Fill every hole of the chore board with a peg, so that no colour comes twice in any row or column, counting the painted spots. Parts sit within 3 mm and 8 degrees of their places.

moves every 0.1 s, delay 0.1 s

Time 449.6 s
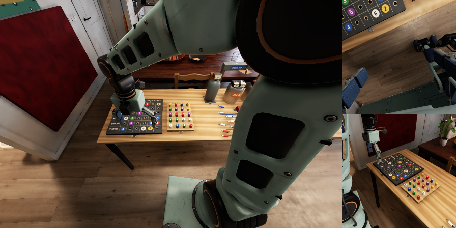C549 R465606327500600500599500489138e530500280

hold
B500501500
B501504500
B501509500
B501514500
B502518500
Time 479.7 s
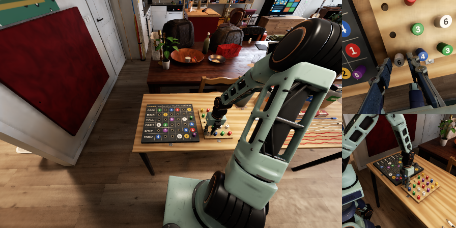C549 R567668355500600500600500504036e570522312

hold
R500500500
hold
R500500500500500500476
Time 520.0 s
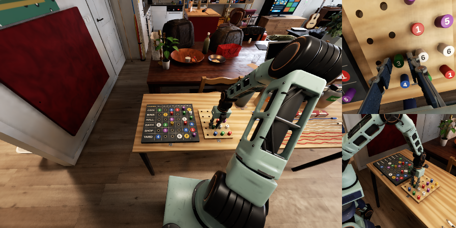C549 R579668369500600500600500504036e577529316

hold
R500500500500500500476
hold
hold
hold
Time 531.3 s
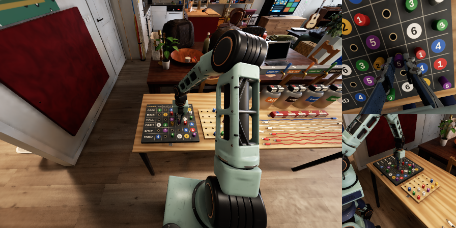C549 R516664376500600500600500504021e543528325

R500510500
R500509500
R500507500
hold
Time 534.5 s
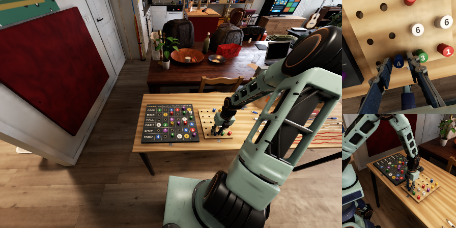C549 R579668355500600500600500504036e578524310

R500500500
R500500500500500500476
hold
hold
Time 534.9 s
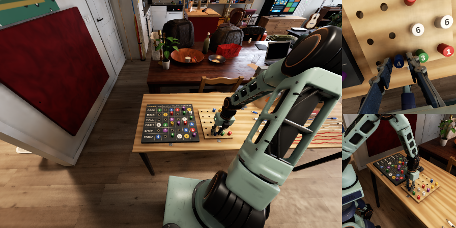C549 R579668355500600500600500504031e578524310

hold
hold
hold
hold
R500496500
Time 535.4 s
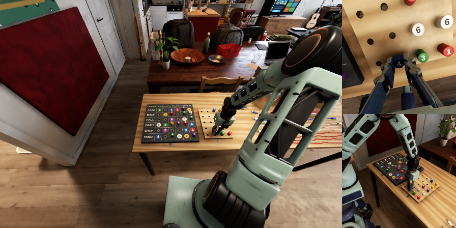C549 R579668355500600500600500504021e578524310

R500490500
R499481501
R496474504
R484473512
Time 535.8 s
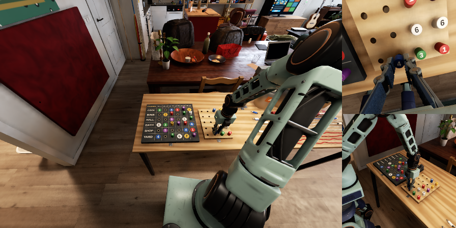C549 R578661356500600500600500504021e576519305

R472476521
R463485528
R459494531
R458499531
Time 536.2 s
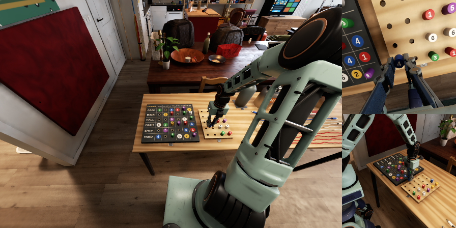C549 R563653367500600500600500504021e567518309

R458501531
R457501532
R456501532
R456500532e482516521
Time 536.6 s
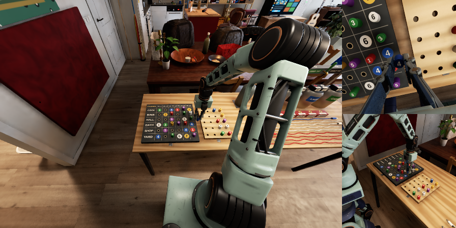C549 R546653379500600500600500504021e561522316

R458500532e482517521
R459501532e480518521
R458502531e478520521
R463507527e479522519
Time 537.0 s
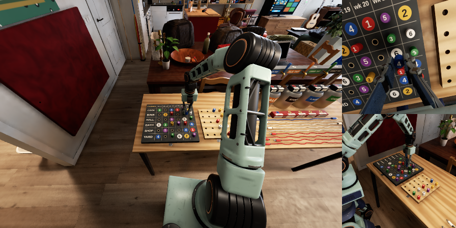C549 R525654394500600499600500504021e549532328

R470512522e482522517
R480517515501500500500e488520514
R488519509
R494515504
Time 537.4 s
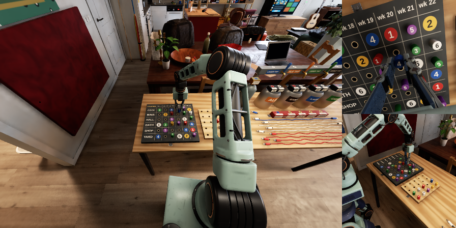C549 R515660401500600499600500504021e543541335

R498509502
R500505500
hold
hold
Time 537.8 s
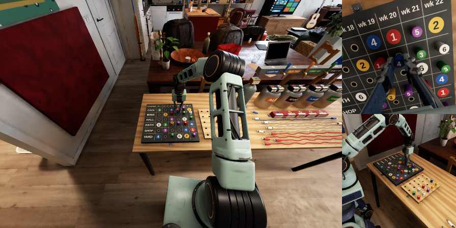C549 R514663401500600500600500504021e543543336

hold
R501502500
R501505500
R500508500
R500510500
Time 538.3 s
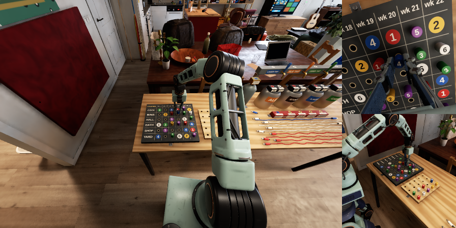C549 R515665401500600500600500504021e542544336

R500510500
R500508500
hold
hold
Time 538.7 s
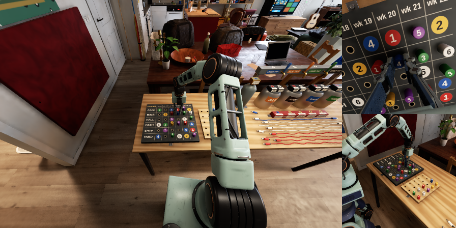C549 R515668402500600500600500504021e542546337

R500502500500500500515
R500501500
hold
R500498500
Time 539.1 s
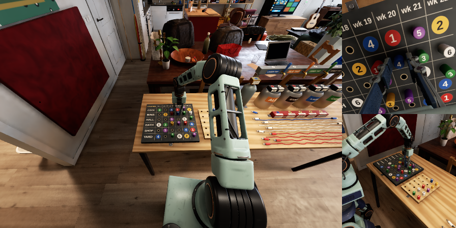C549 R515668401500600500600500504036e542546337

R500495500
R500490500
R502482499
R506476497
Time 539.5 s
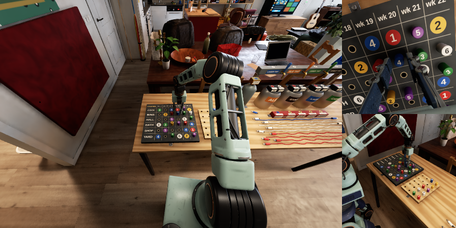C549 R515664401500600500600500504036e543543335

R518475492
R531480486
R541488482
R545495481
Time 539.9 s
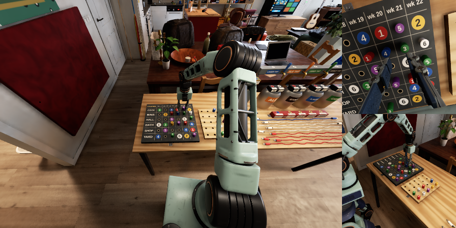C549 R527655396500600501600500504036e550533329

R548499479
R548500479
R548500479e527491485
R547500480
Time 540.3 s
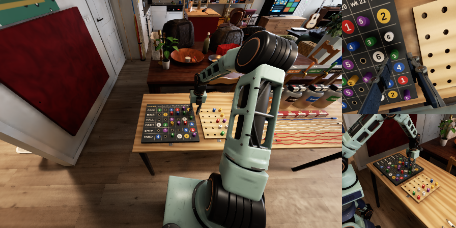C549 R546655388500600501600500504036e558529324

R548500480
R548500479
R547500479
R547500479
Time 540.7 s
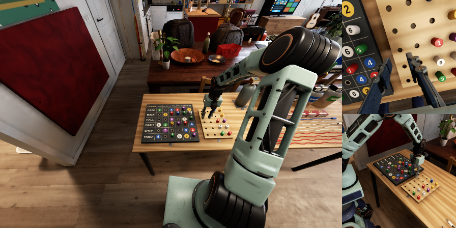C549 R570655379500600501600500504036e572525315

R546502480
R544506481
R534514485
R523521490
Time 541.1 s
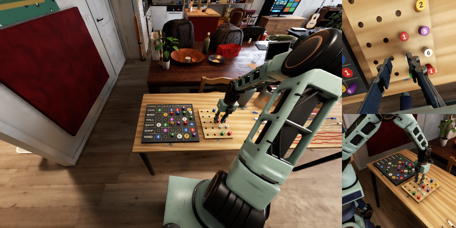C549 R587657372500600501600500504036e579525310

R511524495
R504522498
R500515500
R499509500
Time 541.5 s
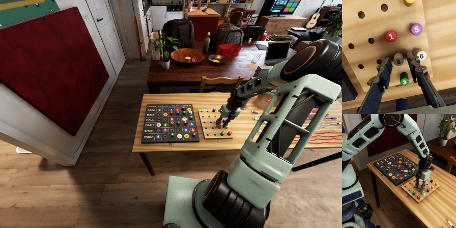C549 R591667370500600500600500504036e583531313

R500504500
R500501500e504502499
Re504502499
hold
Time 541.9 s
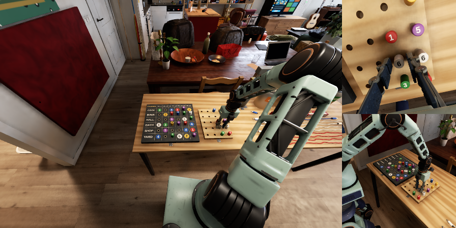C549 R591668370500600500600500504036e584532313

R500500500500500500476
hold
R500500500
hold
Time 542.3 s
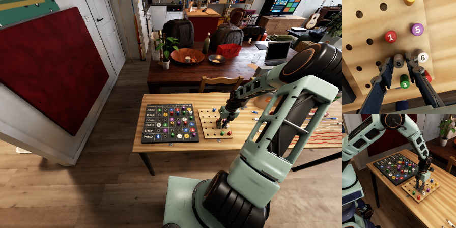C549 R591668370500600500600500504021e584532313

hold
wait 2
R500496500
R500490500
R499482500
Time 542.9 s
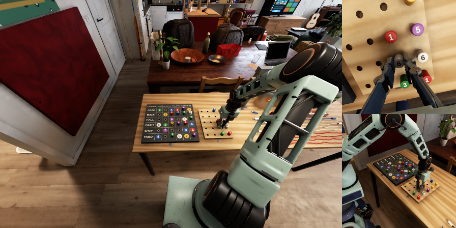C549 R591667370500600500600500504021e584531313

R495475500
R482473499
R467476498
R456485498
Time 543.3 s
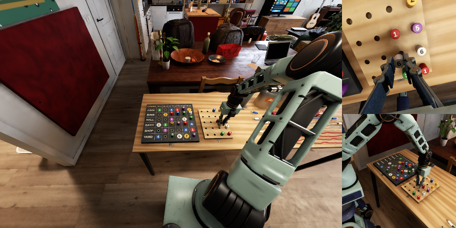C549 R586656369500600501600500504021e578523308

R450493498
R448499498
R448500497
R448500497
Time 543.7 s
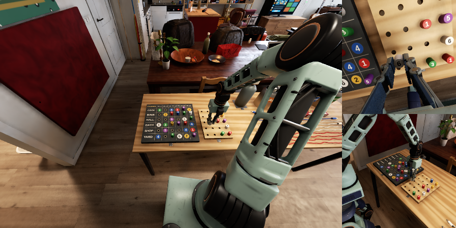C549 R564654368501600500600499504021e566518310

R447500497
R449500497
R449500497
R449500497e480500505
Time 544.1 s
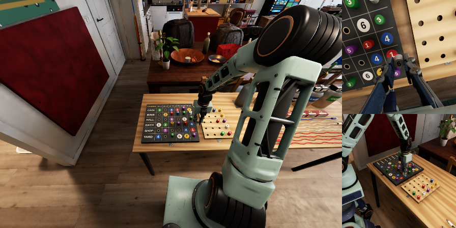C549 R544654366501600500600499504021e557517311

R448500497
R449501497
R450502498
R456507498
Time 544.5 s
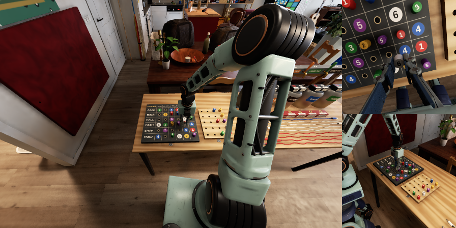C549 R519654364501600500600499504021e544518315

R464513498
R476518498
R487519499
R494514500
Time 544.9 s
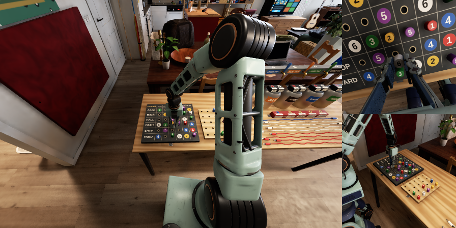C549 R505660363501600500600499504021e536522320

R498509500
R500504501
hold
hold
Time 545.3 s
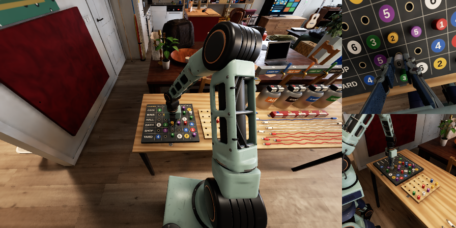C549 R504663363500600500600500504021e535524321

hold
R500502499
R500505499
R500508500
R500510500
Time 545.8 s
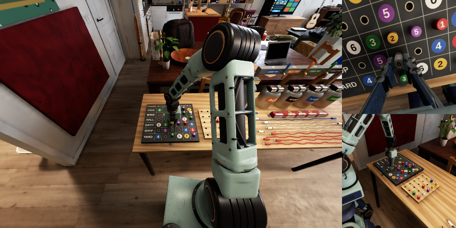C549 R504665363500600500600500504021e535525322

R500509500
R500507500
R500504500
hold
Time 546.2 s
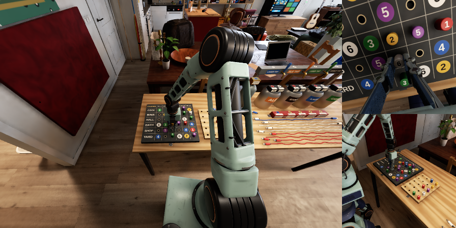C549 R504668363500600500600500504021e534526323

hold
R500501500500500500515
hold
R500500500
R500498500
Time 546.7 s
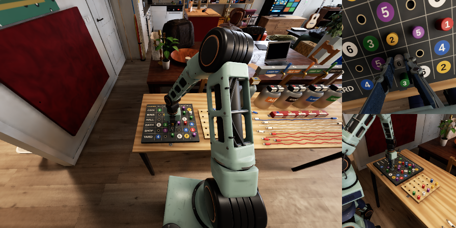C549 R504668363500600500600500504029e534527323

R500494500
R500489500
R503480501
R508473503
